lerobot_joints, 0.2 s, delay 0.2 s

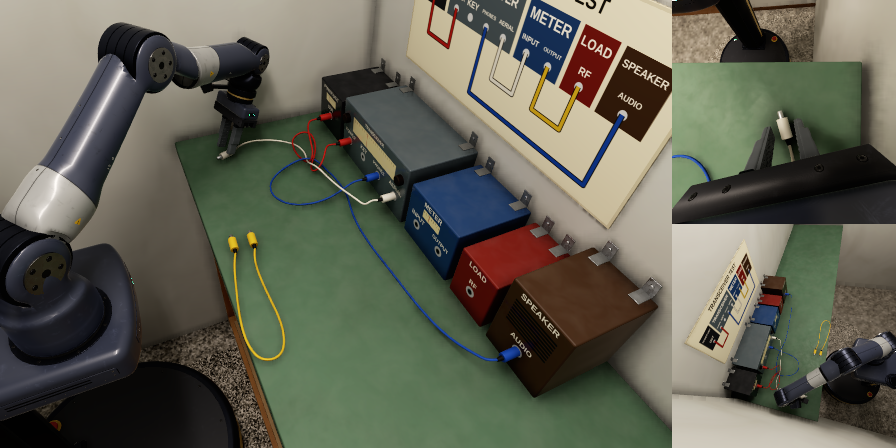R joints -40 66 42 8 97 -160, 454 373 32, -41 -15 -90, -33 94 -1, 31. Torso joints 510. Base. Camera 293 -584 730, 31 62 -72, 91 -41 4
{"j1.pos": -39.9, "j2.pos": 65.6, "j3.pos": 41.5, "j4.pos": 8.5, "j5.pos": 97.1, "j6.pos": -160.3, "grip.pos": 28, "t1.pos": 509.6, "forward.pos": 0.0, "left.pos": 0.0, "turn_left.pos": 0.0}

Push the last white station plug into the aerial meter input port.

{"j1.pos": -39.9, "j2.pos": 66.8, "j3.pos": 42.2, "j4.pos": 8.4, "j5.pos": 95.2, "j6.pos": -160.8, "grip.pos": 28, "t1.pos": 509.7, "forward.pos": 0.1, "left.pos": 0.0, "turn_left.pos": 0.0}
